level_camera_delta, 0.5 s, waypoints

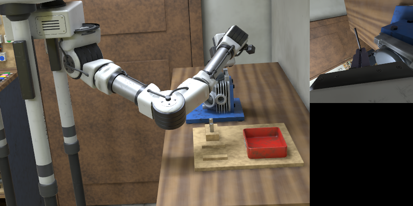R 183 471 1809, -21 50 84, 12 87 -49, 4. Base. Camera 657, -3 32 95, 100 8 0

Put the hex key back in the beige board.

R499477496498500495502
